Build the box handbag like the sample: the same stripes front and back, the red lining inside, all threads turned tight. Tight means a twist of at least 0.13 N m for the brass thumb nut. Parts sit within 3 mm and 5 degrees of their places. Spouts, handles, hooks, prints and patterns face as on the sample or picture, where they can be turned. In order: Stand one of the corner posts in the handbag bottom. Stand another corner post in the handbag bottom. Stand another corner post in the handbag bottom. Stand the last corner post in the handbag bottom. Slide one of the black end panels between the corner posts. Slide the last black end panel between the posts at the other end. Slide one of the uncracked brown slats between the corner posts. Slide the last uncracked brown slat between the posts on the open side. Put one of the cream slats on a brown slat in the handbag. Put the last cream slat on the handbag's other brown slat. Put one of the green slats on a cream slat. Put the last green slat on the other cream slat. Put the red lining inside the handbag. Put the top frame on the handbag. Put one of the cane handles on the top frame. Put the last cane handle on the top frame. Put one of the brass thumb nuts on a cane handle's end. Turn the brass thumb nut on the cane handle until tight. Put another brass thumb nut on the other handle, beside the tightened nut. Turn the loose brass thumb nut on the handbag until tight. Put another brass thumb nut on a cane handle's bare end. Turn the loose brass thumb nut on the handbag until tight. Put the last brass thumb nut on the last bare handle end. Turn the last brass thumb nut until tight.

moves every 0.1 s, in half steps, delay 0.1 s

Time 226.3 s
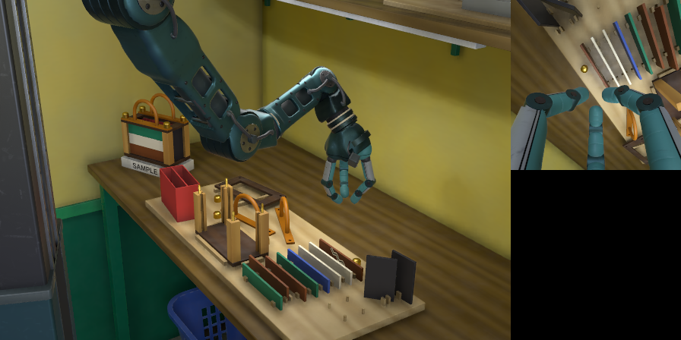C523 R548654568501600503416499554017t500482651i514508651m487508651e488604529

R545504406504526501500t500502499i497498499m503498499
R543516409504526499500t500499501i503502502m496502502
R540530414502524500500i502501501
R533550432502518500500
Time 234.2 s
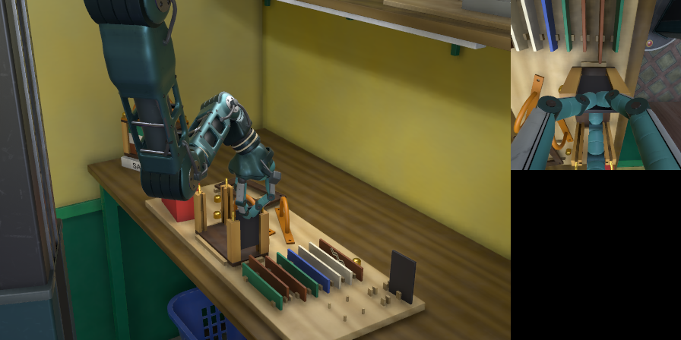C523 R494670582494600502400494497001t500493649i506503651m489506651e461616517

R500518500t500518488i473484476
R500506500t500511493i481489485m522487485
R500502500t500498500i498499496m507496496
Rt500488503i510506501m496503501
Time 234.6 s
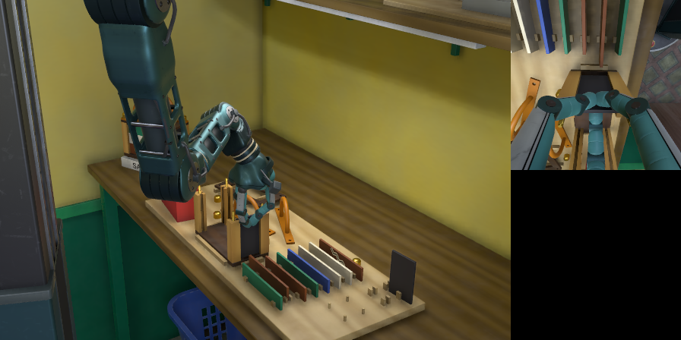C523 R494673582494600502400494496002t500492650i506504651m489507652e461616516

R502500500t500487503i512507501m494504501
R501498498t500487503i512507502m494504501
Rt500492501i506503501
Rt500495501i501501501m499501500
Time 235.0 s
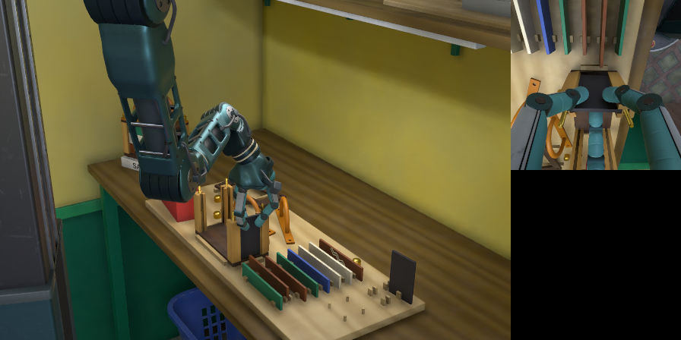C523 R494673582494600502400495496026t500478653i518511652m482510653e460617516

Rt500499500
Rt500503500
hold
Rt500503500
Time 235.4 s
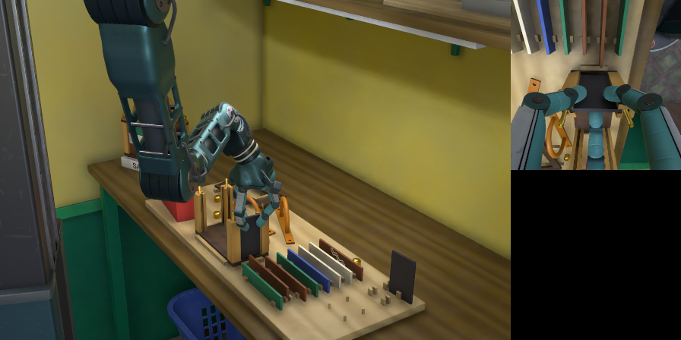C523 R494673582494600502400495496025t500479653i518510653m482510653e460617516

R500496500
R500486500
R502470500t500501500i499499500
R509442496498502500500t500504498i494497497m505497498
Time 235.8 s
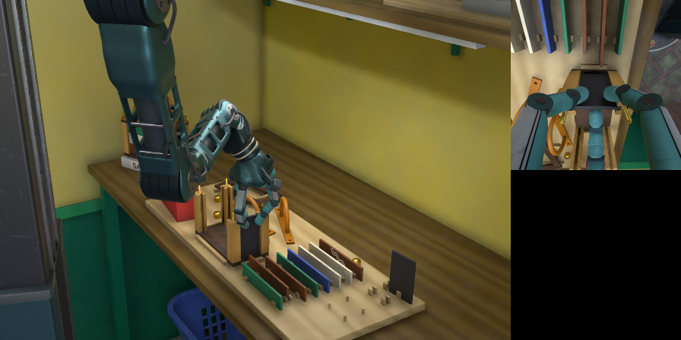C523 R494669582494600502400495496024t500480653i517510653m482510653e461616516

R522422490498504500500t500501500i498499500m502499500
R548432478498508500500
R574456467498512500500
R591480459496514501500
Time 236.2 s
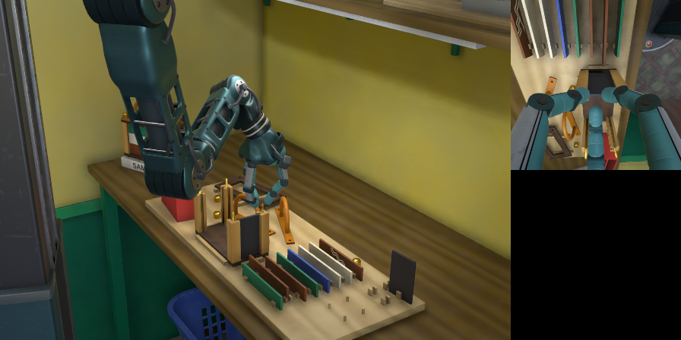C523 R504656577494600502400494502020t500481653i516509653m484509652e464616518

R597494457496516499500
R597500457496516499500
R597500457496516499500
R597500457498516499500
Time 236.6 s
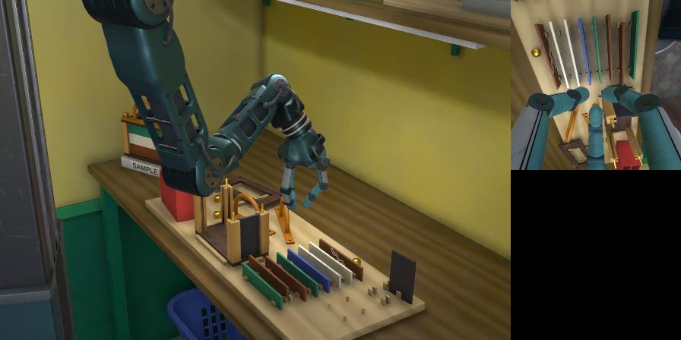C523 R525655568494600500401494513020t500481653i516509653m484509653e473614519

R597500457498516499500
R597500457496516499500
R597500457496516499500
R597500457498516499500
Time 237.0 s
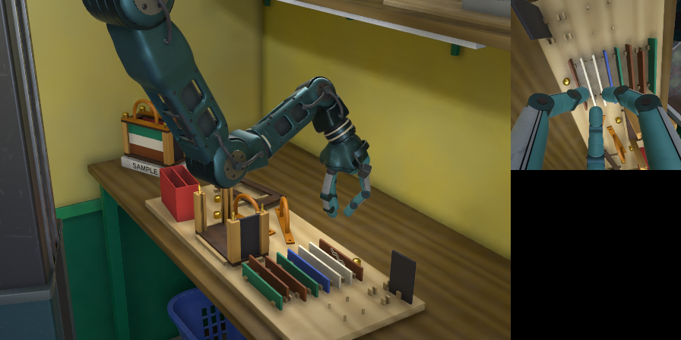C523 R546655559493600498403494525020t500481653i516509653m484509653e484609521

R597500457497514497500
R597498457497514497500
R591500459498516499500
R574504465498514499500
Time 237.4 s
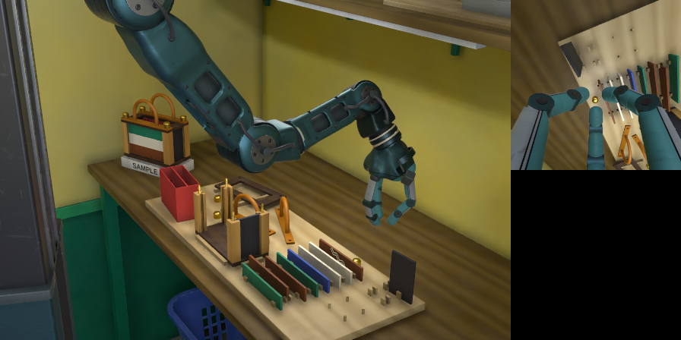C523 R566655549494600497407495536020t500481653i516509653m484509653e498601522

R553510474498508499500
R528518489
R510520498500502498500
R500512500
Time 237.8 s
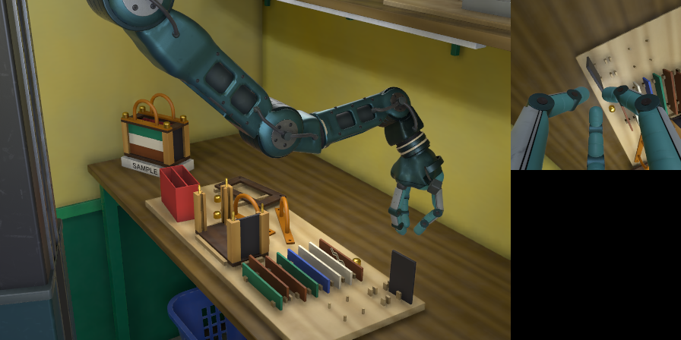C523 R574659546494600496409496540020t500481653i516509653m484509653e504597522

R498504500
hold
hold
R500502500
R500512500e500512500
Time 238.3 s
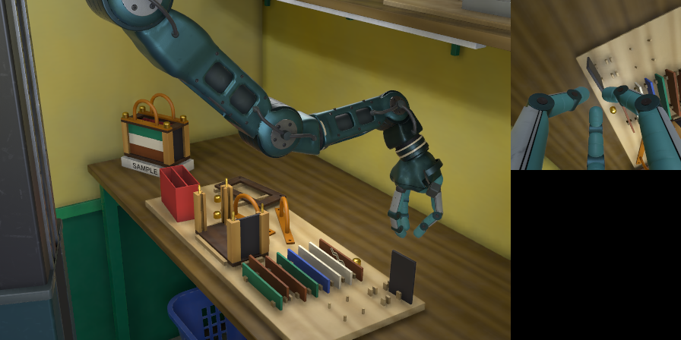C523 R574659546494600496409496540020t500481653i516509653m484509653e504597522

R500526500e500528500
R500538500e500540500
R500538500e500542500
R500530500e500532500
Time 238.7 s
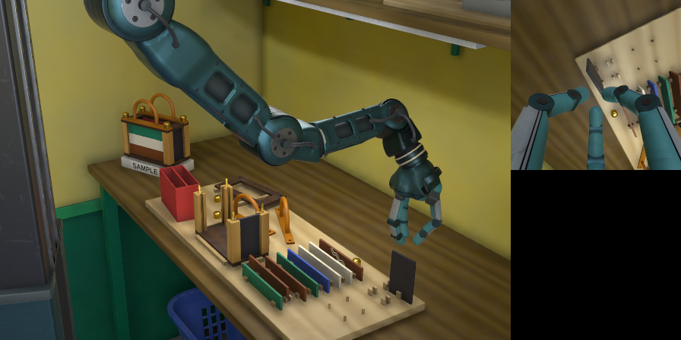C523 R573666546494600496409496540020t500481653i516509653m484509653e504604522

hold
hold
hold
hold
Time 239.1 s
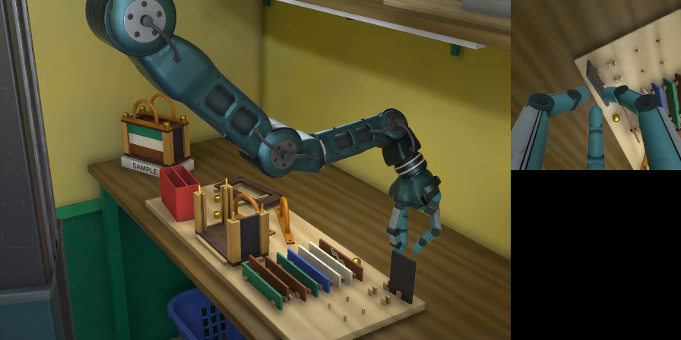C523 R574668546494600496409496540020t500481653i516509653m484509653e504606522

hold
R493488504500498500500t500497500i503502500m498501500
R480472511500494500500t500492500i508504500m493504500
R458454523502488500500t500491500i508505500m492505500
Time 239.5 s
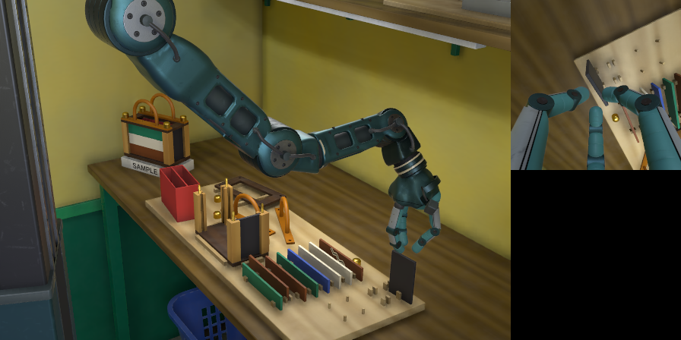C523 R572666546494600496408496539023t500480653i517510653m483510653e502607522

R438444534502482500500
R422456544502478500500
R413476548502476500500
R410492551502476500500
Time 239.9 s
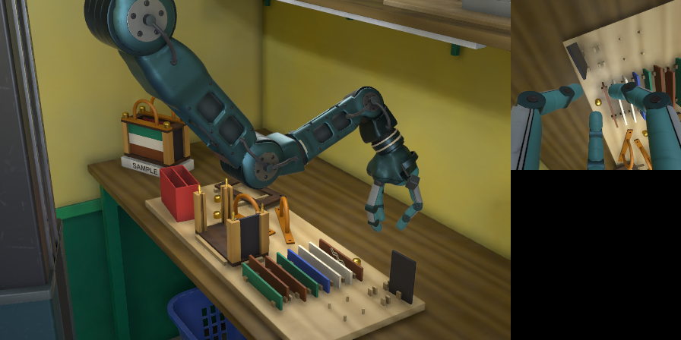C523 R559657554496600497404497526039t500472653i524514653m476514653e491614522

R410498553502474500500
R410502551502474501500
R408502552502474501500
R408500552502474500500
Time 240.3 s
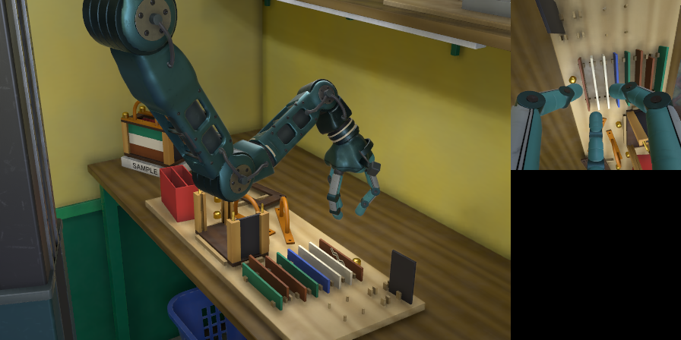C523 R539656566497600498400497507040t500472653i524514653m476514653e479619522

R408500552502474500500
R408500552502474500500
R410500551504474499500
R412500551504476499500
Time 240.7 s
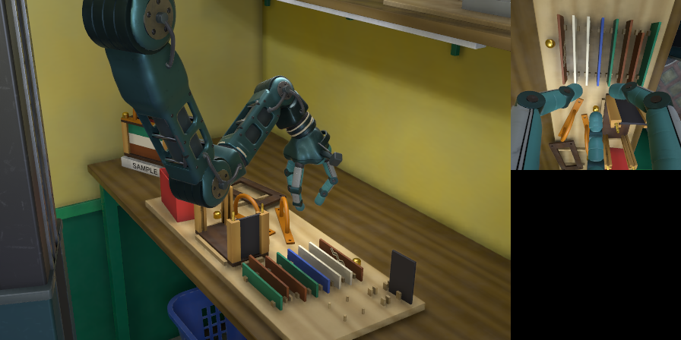C523 R519656577499600498401499488040t500472653i524514653m476514653e470622522

R415502548502476500500
R433508537502482500500
R457516525500488502500
R479520514500494502500
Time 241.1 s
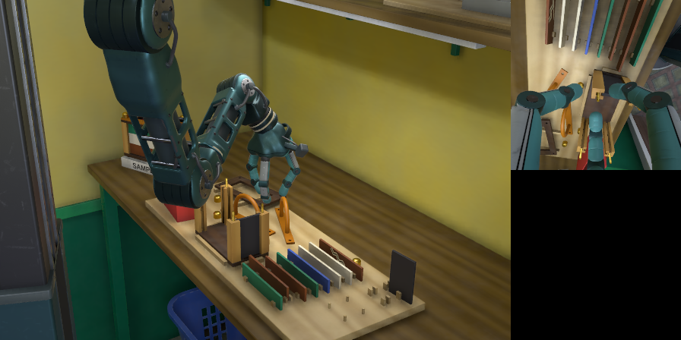C523 R503657586501600500404500473040t500472653i524514653m476514653e464623523

R493520506
R500514500
hold
hold
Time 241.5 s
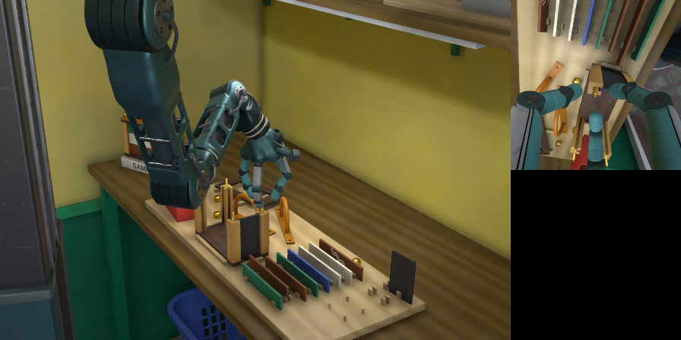C523 R501661587500600500404500471040t500472653i524514653m476514653e464623523

R501506498
R501514498
R500524500
R500534500
